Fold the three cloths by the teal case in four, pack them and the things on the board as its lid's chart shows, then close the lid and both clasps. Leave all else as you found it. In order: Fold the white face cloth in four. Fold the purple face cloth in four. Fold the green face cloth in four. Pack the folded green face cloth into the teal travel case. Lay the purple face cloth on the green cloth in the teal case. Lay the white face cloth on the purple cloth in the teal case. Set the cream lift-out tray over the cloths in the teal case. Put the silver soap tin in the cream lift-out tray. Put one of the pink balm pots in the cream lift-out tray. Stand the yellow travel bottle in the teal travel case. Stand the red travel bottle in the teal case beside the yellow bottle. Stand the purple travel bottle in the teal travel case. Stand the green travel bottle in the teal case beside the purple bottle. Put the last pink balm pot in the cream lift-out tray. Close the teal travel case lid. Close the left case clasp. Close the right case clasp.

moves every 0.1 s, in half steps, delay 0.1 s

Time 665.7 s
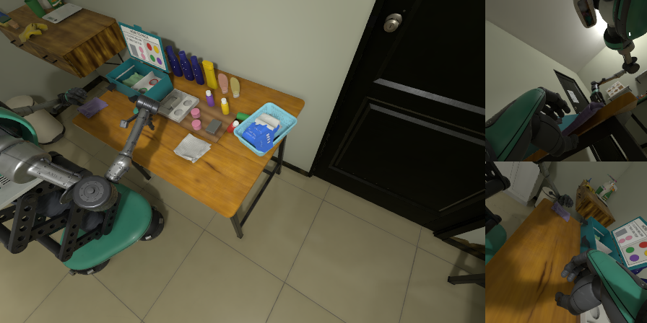C560 R387684403495600505426493567028t515526624i521568625m504568626r488569622l472570609e384645309 L273704470590524462478597509040t515481625i521426625m504426625r487425622l472423609e208675425

R581508469497494497500 L505500498e498496504
R578508470 L508500497e498496504
R576510469499496497500 L507498499e499498502
R573512470497496497500 L506500496e501504498
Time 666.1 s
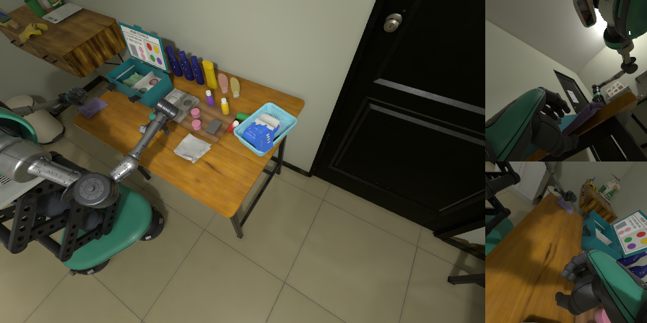C560 R404685397495600504424494565028t515526624i521568625m504568626r488569622l472570609e386643311 L274704469589524462478597509040t515481625i521426625m504426625r487425622l472423609e208674426

R569516471497496497500 L506500496
R566522473497498497500e510492522 L506500496
R563536475497498497500e509498525 L506498496
R560548476496500494500 L506498496
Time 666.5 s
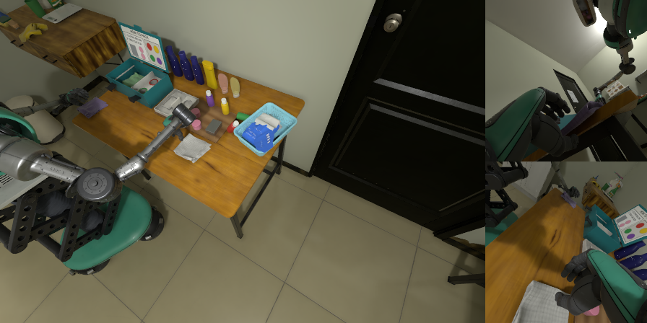C560 R420690390497600502422497563028t515526624i521568625m504568626r488569622l472570609e388642316 L276704468589524462478597509040t515481625i521426625m504426625r487425622l472423609e208675425

R547550481 L505500498
R532536485
R517520492499500497500
hold
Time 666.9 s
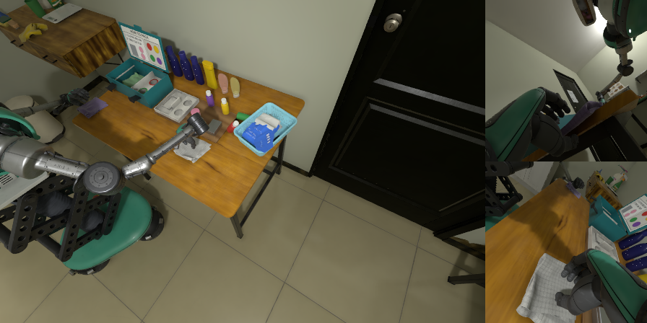C560 R429698386499600501422499563028t515526624i521568625m504568626r488569622l472570609e388644321 L276704468589524462478597509040t515481625i521426625m504426625r487425622l472423609e208675424

hold
hold
Lt500496500i500503500m500503500r500504500l500502500
L501498498t500494500i500505500m500505500r500506500l500504500
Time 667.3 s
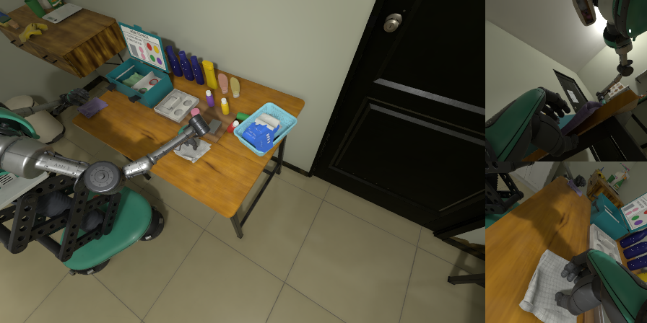C560 R429699386500600500422500563028t515526624i521568625m504568626r488569622l472570609e388644321 L276704468590524462478597509040t515481625i521426625m504426625r487425622l472423609e208675424

Lt500494500i500505500r500506500l500504500
L500500500t500495500i500505500m500505500r500506500l500505500
Lt500495500i500505500m500505500r500506500l500505500
Lt500495500i500505500m500505500r500506500l500505500
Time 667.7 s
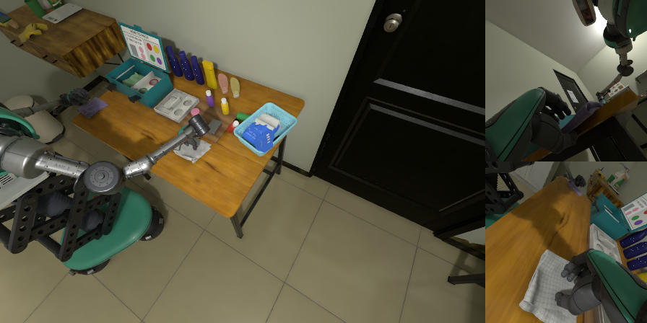C560 R429699386500600500422500563028t515526624i521568625m504568626r488569622l472570609e388644321 L277704468590524462478597509028t515474625i521431625m504431625r487432622l472427609e208675424

Lt500495500i500505500m500505500r500506499l500505500
Lt500495500i500505500m500505500r500506499l500506500
Lt500495500i500505500m500505500r500506500l501506500
Lt500495500i500505500m500505500r500505500l501506500
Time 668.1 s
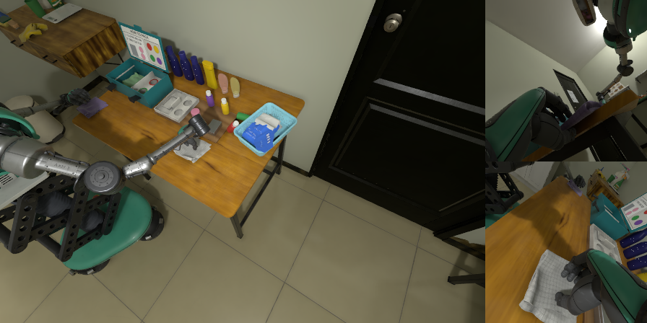C560 R429699386500600500422500563028t515526624i521568625m504568626r488569622l472570609e388644321 L277704468590524462478597509016t515468625i521438625m504437625r487440621l472434609e208675424

Lt500495500i500505500m500505500r500505500l500506500
Lt500495500i500505500m500505500r500505500l500505500
Lt500495500i500506500m500505500r500505500l500506500
Lt500495500i500506500m500505500r500505500l500506500
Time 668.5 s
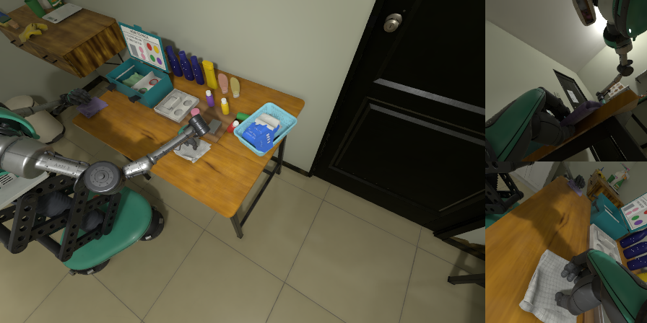C560 R429699386500600500422500563028t515526624i521568625m504568626r488569622l472570609e388644321 L277704468590524462478597509004t515463625i521444626m504444625r487446622l472442609e208675424

Lt500493500i500507499m500506500r500505500l500506500
Lt500492499i500508498m500506499r500504500l500506500
Lt500496498m500507499
Lt501481493i498512496m501506497
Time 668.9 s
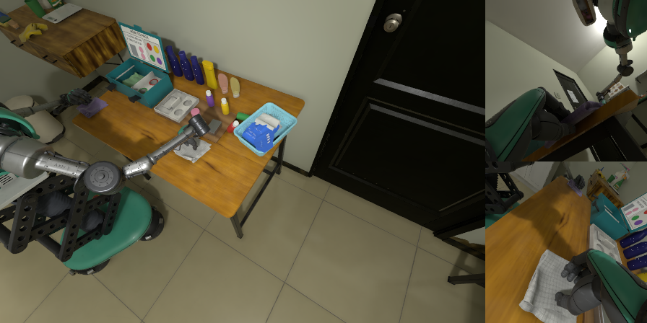C560 R429699386500600500422500563028t515526624i521568625m504568626r488569622l472570609e388644321 L277704468590524462478597509001t515463626i522447627m504447627r487452622l472449610e208675424

Lt503467486i497518493m501509495
Lt505457479i497523489m501511493
hold
Lt504458479
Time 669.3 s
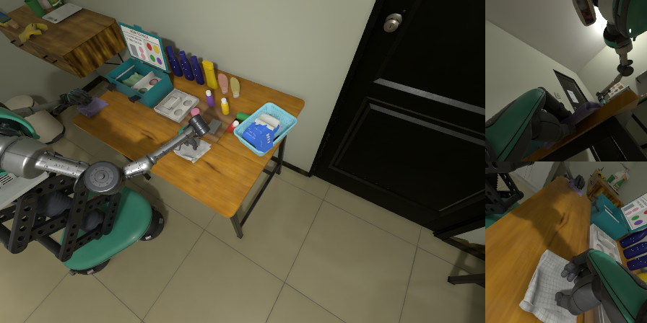C560 R429699386500600500422500563028t515526624i521568625m504568626r488569622l472570609e388644321 L277704468590524462478597509000t516462626i523448626m503449626r487453622l472451610e208675424

hold
L500500500
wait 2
L501500498
hold
L500498500
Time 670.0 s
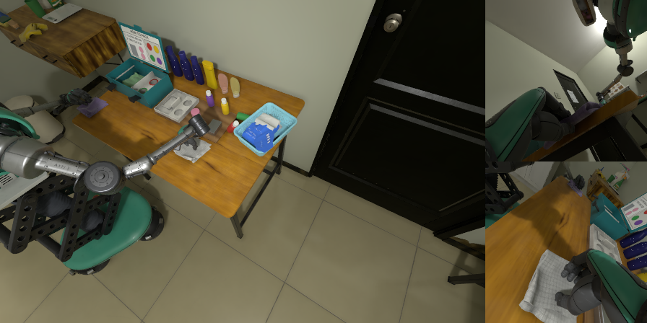C560 R429699386500600500422500563028t515526624i521568625m504568626r488569622l472570609e388644321 L277704468590524462478597509000t515462626i521447626m502449626r487453622l472451610e208675424

hold
hold
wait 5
L502492501502500505500
L503482499506500511500
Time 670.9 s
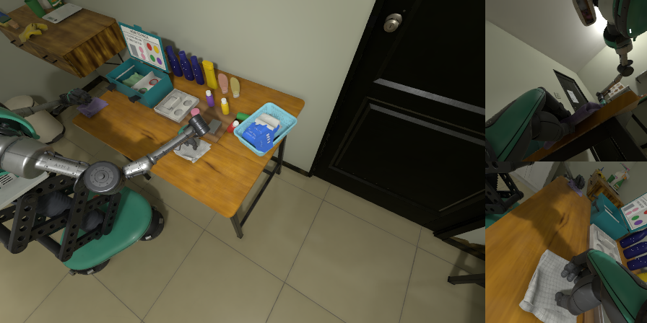C560 R429699386500600500422500563028t515526624i521568625m504568626r488569622l472570609e388644321 L277704468590524462478597509000t515462626i521447626m502449626r487453622l472451610e207675424

L503470499508498517500
L503462499508498521500
L503458497510498524500
L504456495510496524500
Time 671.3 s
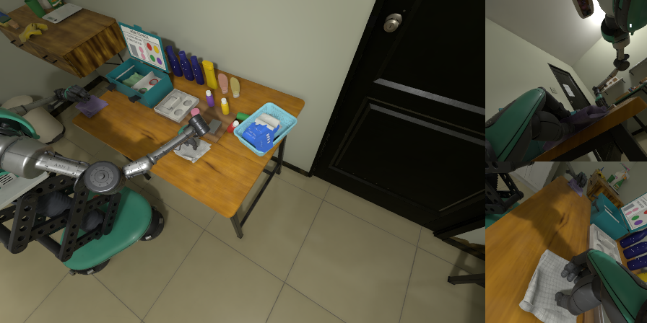C560 R429699386500600500422500563028t515526624i521568625m504568626r488569622l472570609e388644321 L277699468586536464467593513000t515461626i521447626m502449626r487453622l472451610e199674421

L507456494510496524500e448472495
L509456495510496524500e452468501
L510456496508494521500e456468501
L513456495508492523500
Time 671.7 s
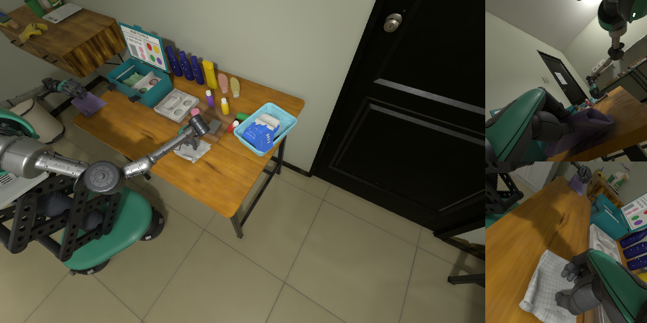C560 R429699386500600500422500563028t515526624i521568625m504568626r488569622l472570609e388644321 L278691467579553470451585519000t515462626i521447626m502449626r487453622l472451610e188668420

L517454496508492523500
L519454495508494523500
L521454492508492523500
L523454492508492523500
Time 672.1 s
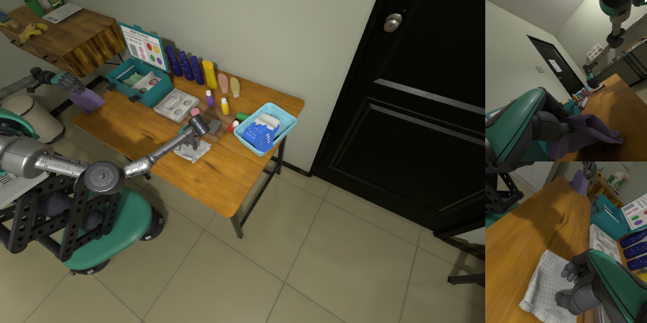C560 R429699386500600500422500563028t515526624i521568625m504568626r488569622l472570609e388644321 L281682466571567477436574520000t515462626i521447626m502449626r487453622l472451610e181662421

L524456495508492523500
L523456497508492521500
L524456495507490520500e486452529
L526458496502486520500e489450530
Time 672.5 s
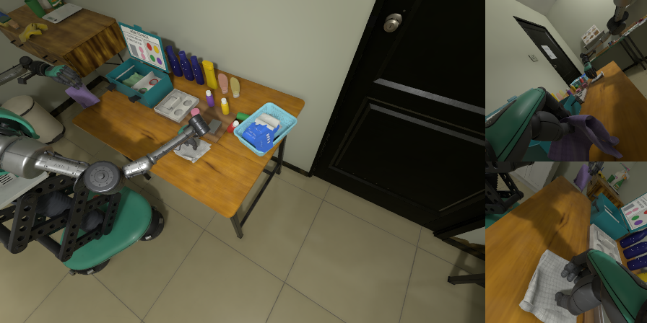C560 R429699386500600500422500563028t515526624i521568625m504568626r488569622l472570609e388644321 L286673465559579484424561520000t515462626i521447626m502449626r487453622l472451610e177653426

L527458498500484520500
L526458500501482518500
L528458501503482519500
L530458502503482519500
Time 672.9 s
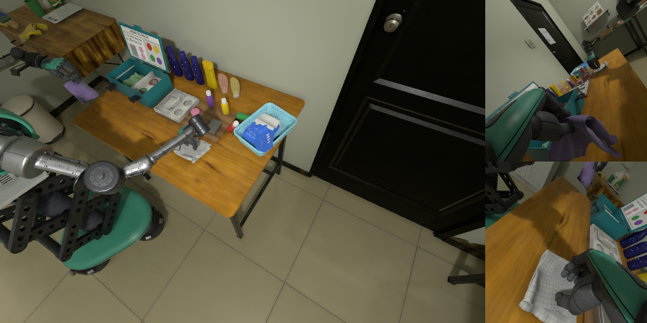C560 R429699386500600500422500563028t515526624i521568625m504568626r488569622l472570609e388644321 L291665465549587491414549512000t515462626i521447626m502449626r487453622l472451610e176644432

L532460503501482518500
L533462503501482518500
L533466505501482518500
L532470507501480518500
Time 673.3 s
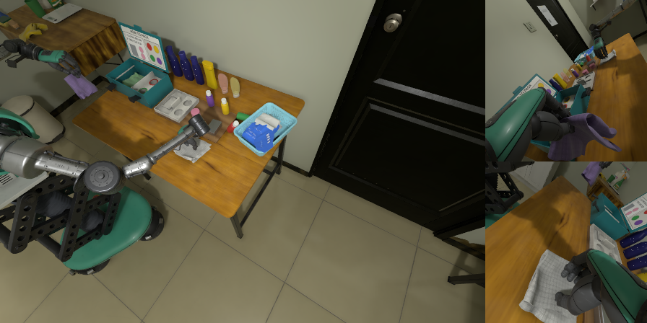C560 R429699386500600500422500563028t515526624i521568625m504568626r488569622l472570609e388644321 L297657465537593498407537502000t515462626i521447626m502449626r487453622l472451610e181641439

L532478507500480515500
L529482508501480513500
L528484510500478511500
L528484510498476510500
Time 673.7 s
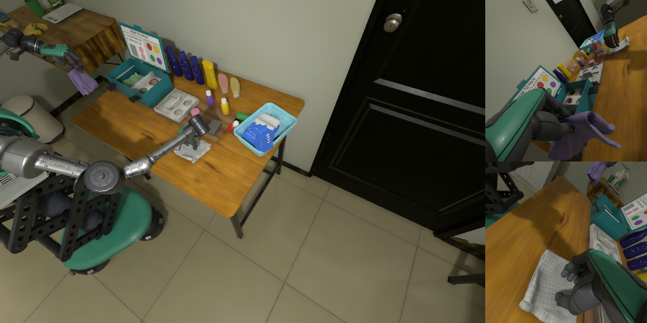C560 R429699386500600500422500563028t515526624i521568625m504568626r488569622l472570609e388644321 L304652467524597503404525487000t515462626i521447626m502450625r487453622l472451610e193641447

L530486511496474509500
L529488512497474507500
L529488514497476507500
L529490514499476508500
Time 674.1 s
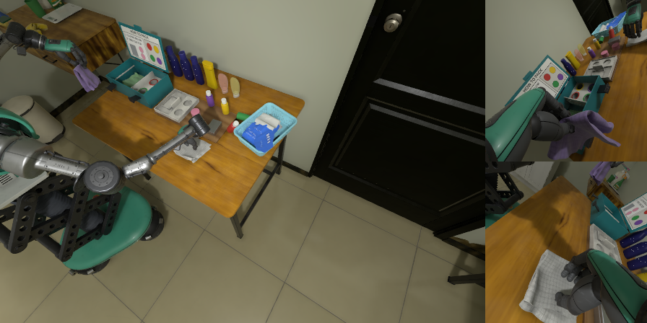C560 R429699386500600500422500563028t515526624i521568625m504568626r488569622l472570609e388644321 L309650470518598504406519471000t515461626i521447626m502450625r487453622l472451610e200641451

L531492515499476508500
L530492517499476508500
L529494519497476507500
L529494519497476507500
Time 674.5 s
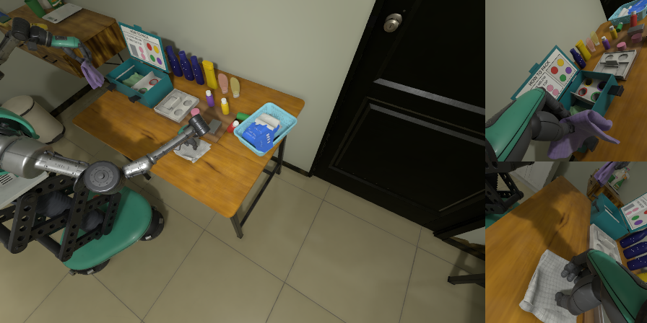C560 R429699386500600500422500563028t515526624i521568625m504568626r488569622l472570609e388644321 L316648473511599505412512453000t515461626i521447626m502450625r487453622l472451610e214640455

L526496520497476507500
L526498520498474506500
L526504522498474506500e540486508
L526508522498474506500
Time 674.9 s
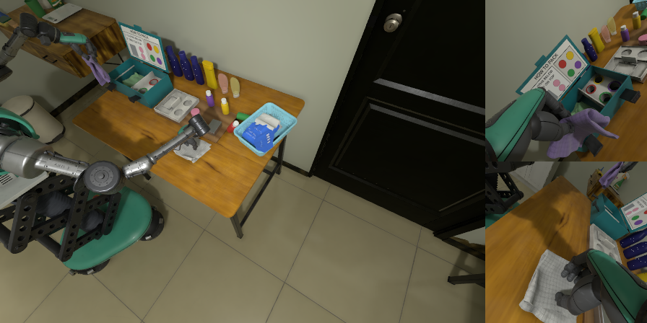C560 R429699386500600500422500563028t515526624i521568625m504568626r488569622l472570609e388644321 L321648477506600504420507440000t515461626i521447626m502450625r487453622l472451610e221638456

L525512524498474504500
L525518524497476503500
L524522525497476503500
L524524525497476503500
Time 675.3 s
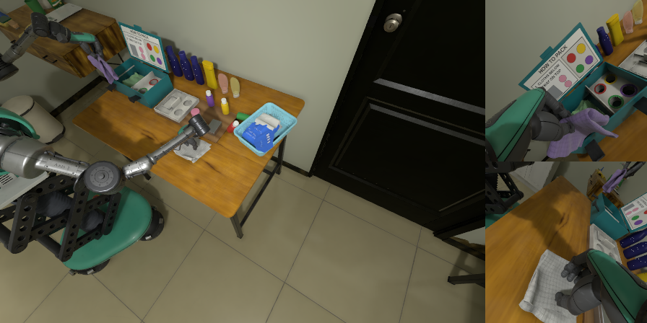C560 R429699386500600500422500563028t515526624i521568625m504568626r488569622l472570609e388644321 L326650482502600502433503426000t515461626i521447626m502450625r487453622l472451610e229637457

L518520523499480502500
L513516516499484502500
L507508509
hold
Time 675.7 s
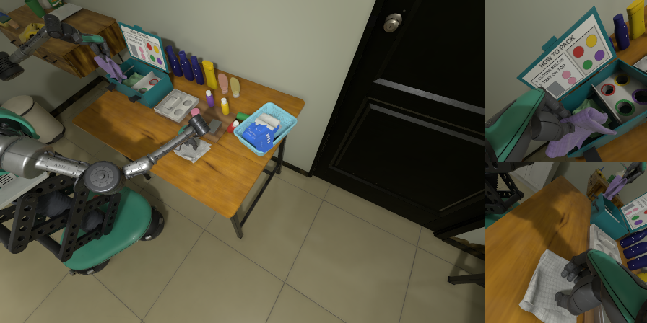C560 R429699386500600500422500563028t515526624i521568625m504568626r488569622l472570609e388644321 L330655487500600500444500417000t515461626i521447626m502449625r487453622l472451610e236637456

hold
hold
hold
hold
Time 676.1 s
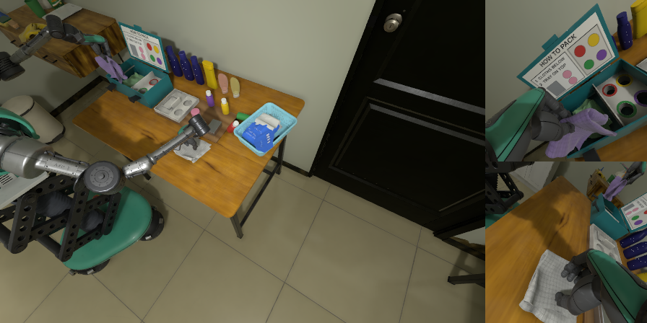C560 R429699386500600500422500563028t515526624i521568625m504568626r488569622l472570609e388644321 L330655487500600500445500416000t515461626i521447626m502450625r487453622l472451610e237637456

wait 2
L501504503
L503510508
L505520513500498500500
L505524513
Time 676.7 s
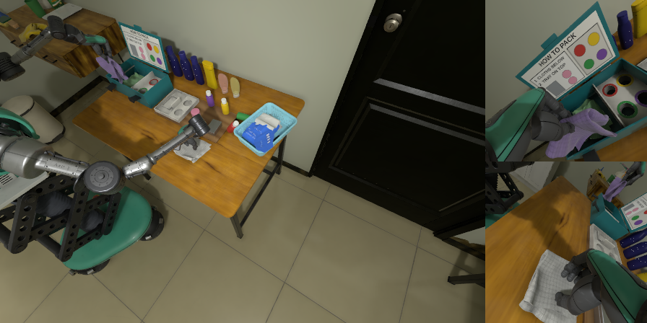C560 R429699386500600500422500563028t515526624i521568625m504568626r488569622l472570609e388644321 L331657488500600500445500416000t515461626i521447626m502450625r487453622l472451610e237637456

L504528510
L499530506
L499532502498500499500
L498530499497500501500
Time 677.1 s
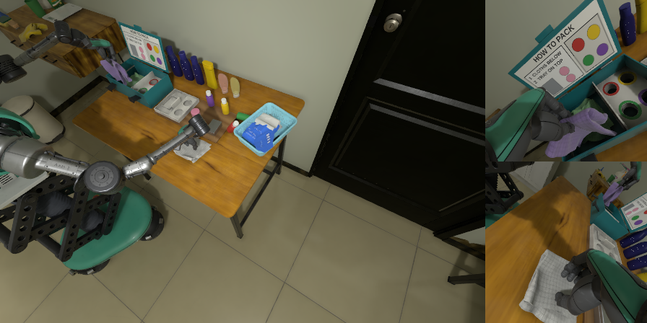C560 R429699386500600500422500563028t515526624i521568625m504568626r488569622l472570609e388644321 L332663490500600500446500416000t515461626i521447626m502450625r487453622l472451610e237639455

L499532497497500503500
L499532497497500503500
L497532497
L497530497497500501500
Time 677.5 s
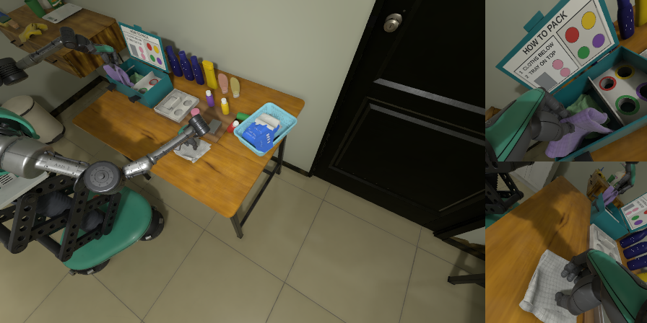C560 R429699386500600500422500563028t515526624i521568625m504568626r488569622l472570609e388644321 L331670490498600498446497416000t515461626i521447626m502450625r487453622l472451610e237642454

L500530500494500504500
L502528505491500505500
L507528509489500506500
L510526513489500506500
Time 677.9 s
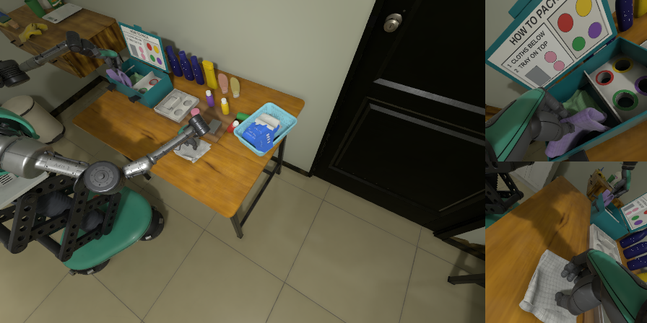C560 R429699386500600500422500563028t515526624i521568625m504568626r488569622l472570609e388644321 L331676490495600493446492416000t515461626i521447626m502450625r487453622l472451610e238644454

L511524515e522492499
L510524517497500503500e516494498
L507524518
L509522519
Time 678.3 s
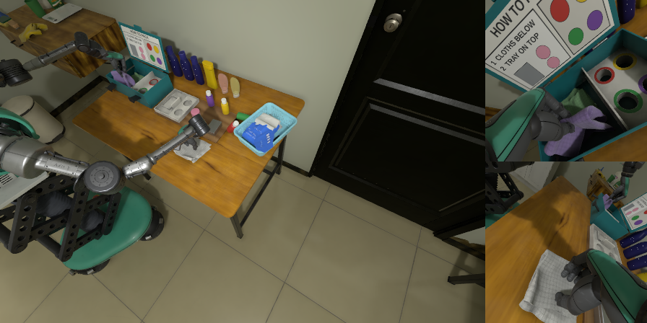C560 R429699386500600500422500563028t515526624i521568625m504568626r488569622l472570609e388644321 L333682493492599488446486417000t515461626i521447626m502450625r487453622l472451610e242642453

L511522520500500500500
L511522520
L512522518503500499500
L511522520505500498500
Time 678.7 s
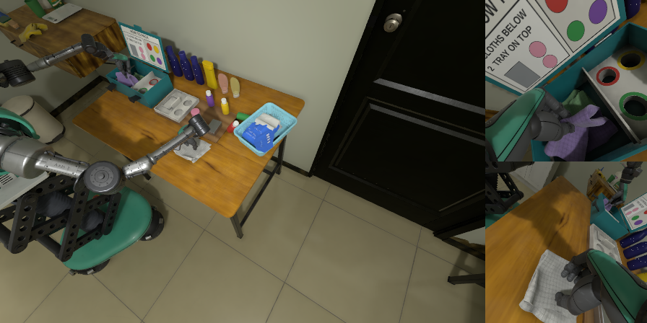C560 R429699386500600500422500563028t515526624i521568625m504568626r488569622l472570609e388644321 L336686497492599488446485417000t515461626i521447626m502450625r487453622l472451610e246643452

L510522517507500494500
L508522517509500495500
L508524517509500495500
L510522517509500495500
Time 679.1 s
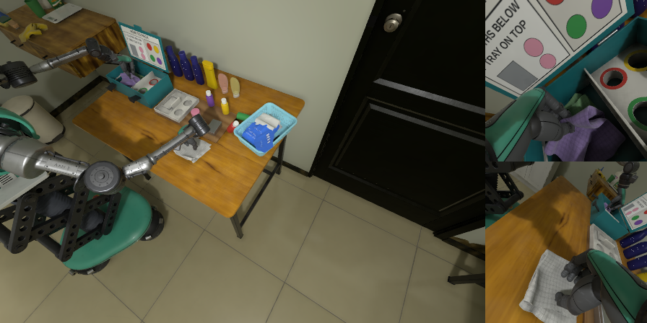C560 R429699386500600500422500563028t515526624i521568625m504568626r488569622l472570609e388644321 L338691501495600492446491416000t515461626i521447626m502450625r487453622l472451610e248644451

L507518514509500495500
L507512509506500496500
L502506505
hold
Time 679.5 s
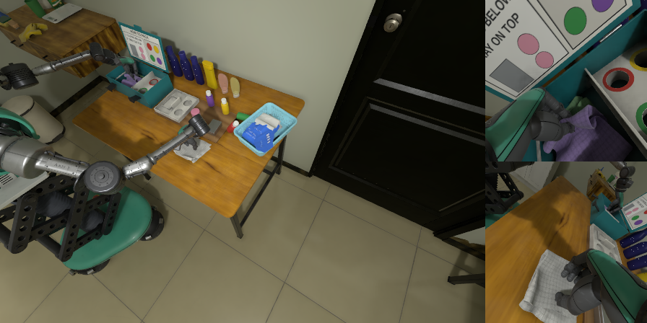C560 R429699386500600500422500563028t515526624i521568625m504568626r488569622l472570609e388644321 L340695504498600497446496416000t515461626i521447626m502450625r487453622l472451610e249645450

hold
hold
L500500500504500495500
L500500500509500493500t504466484i498519492m502507496r500497500l500497500
L500502500511500494500t502486494i499504498m502497499r500493500l498490501
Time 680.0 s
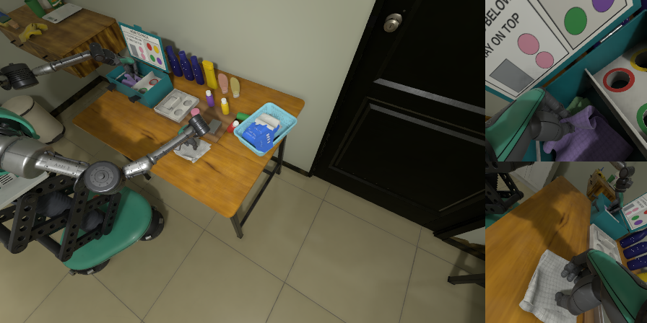C560 R429699386500600500422500563028t515526624i521568625m504568626r488569622l472570609e388644321 L340695504499600498446498416000t515461626i521447626m502450625r487453622l472451610e248646450

L500502500509500493500t500507498i499496498m501487500r500483500l499484500
L502502501509500493500t500512499i500487500m501487500r500486500l500483500
L500502500509500493500t500515499i500483500m502487500r501492499l501490499
L500502500509500493500t500509500i501489500m501494500r500494500l501495499
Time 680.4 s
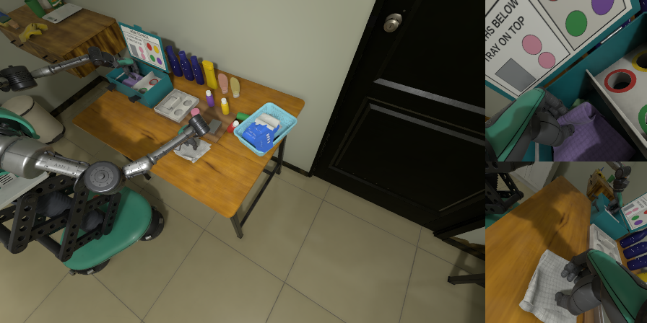C560 R429699386500600500422500563028t515526624i521568625m504568626r488569622l472570609e388644321 L340695505504600506446507416009t515465624i520443625m503439625r487439622l471436610e245648450

L500500500509500493500t500503500i500498499
Lt500499500m500501500
L500500500503500499500
Lt500499500
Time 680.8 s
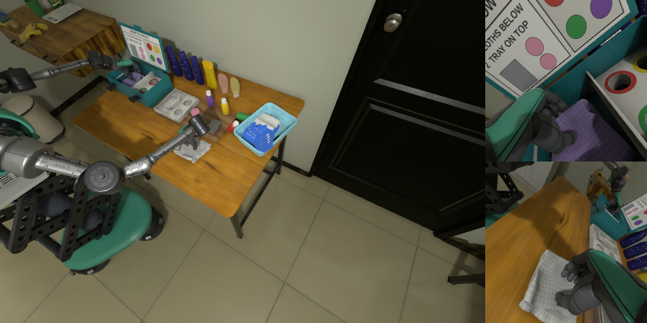C560 R429699386500600500422500563028t515526624i521568625m504568626r488569622l472570609e388644321 L341695505508599512446514417026t515474624i521433625m504433625r487433622l472431609e243650449

hold
hold
L502496501503500499500
L503490503505500498500
L504484506509500495500
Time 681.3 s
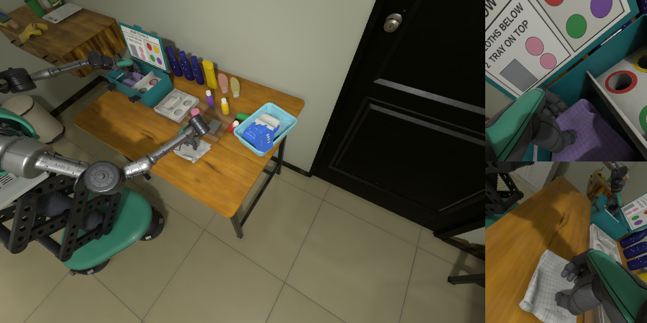C560 R429699386500600500422500563028t515526624i521568625m504568626r488569622l472570609e388644321 L341695505509599513446516417024t515473624i521433625m504434625r487433622l472431609e242650449

L503478508509500493500e491494505
L503476503509500495500e491492507
L501474503506500496500
L500474500
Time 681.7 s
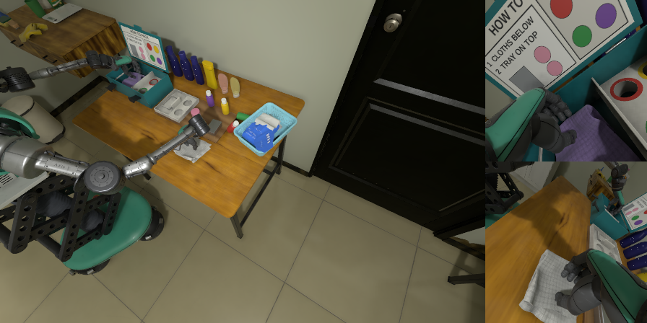C560 R429699386500600500422500563028t515526624i521568625m504568626r488569622l472570609e388644321 L342691507512598518447522418024t515473624i521433625m504434625r487433622l472431609e241649450

L500468500500500500500
L499466497497500501500
L498466495497498503500
L495472496
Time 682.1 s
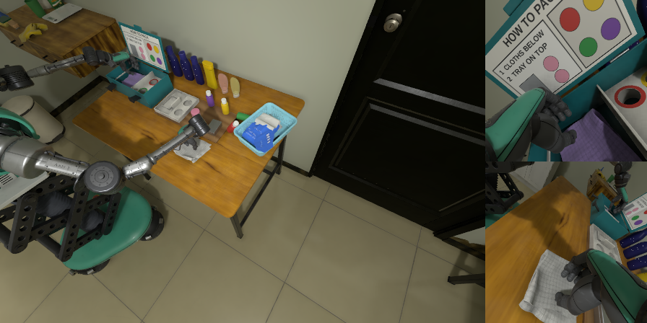C560 R429699386500600500422500563028t515526624i521568625m504568626r488569622l472570609e388644321 L342685507512597519447523418024t515473624i521433625m504434625r487433622l472431609e240647451

L496478494
hold
hold
hold
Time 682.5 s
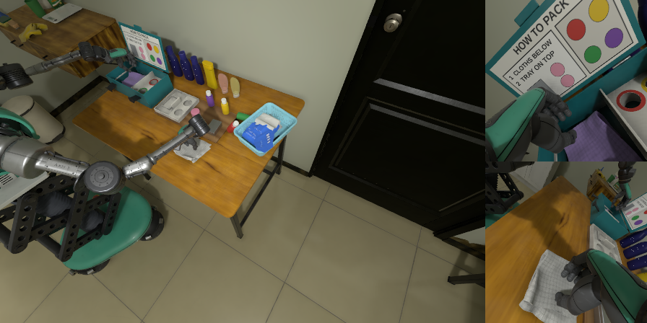C560 R429699386500600500422500563028t515526624i521568625m504568626r488569622l472570609e388644321 L341681506511598518448521417024t515473624i521433625m504434625r487433622l472431609e240646452

hold
L497504497497500503500
L494510493494500504500
L491518490490498504500
L488526486487496505500
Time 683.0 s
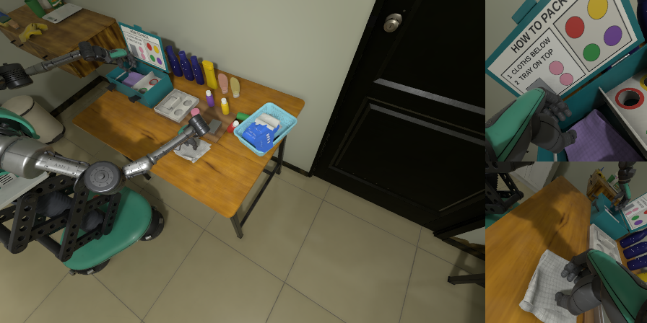C560 R429699386500600500422500563028t515526624i521568625m504568626r488569622l472570609e388644321 L340682505510598516447519417024t515473624i521433625m504434625r487433622l472431609e240646452

L490528487486496507500
L491530490487496510500
L493532491488496508500
L493534491489496506500
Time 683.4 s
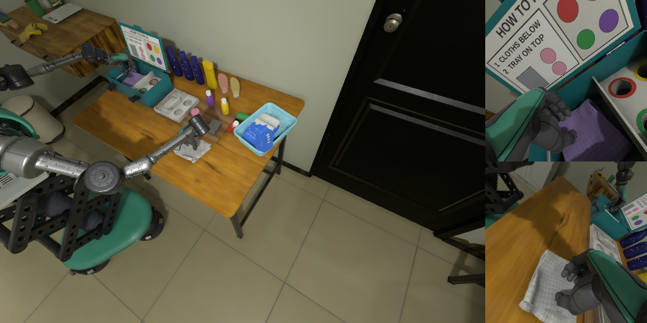C560 R429699386500600500422500563028t515526624i521568625m504568626r488569622l472570609e388644321 L338689502503600506449507414024t515473624i521433625m504434625r487433622l472431609e242647451

L492534492491496505500
L493534495491498505500
L497528497
L499520497497500503500
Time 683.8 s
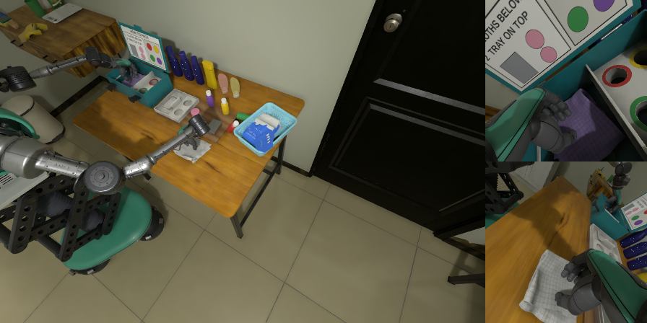C560 R429699386500600500422500563028t515526624i521568625m504568626r488569622l472570609e388644321 L337695501500600500451500413024t515473624i521433625m504434625r487433622l472431609e243649450

L498512499
hold
hold
hold
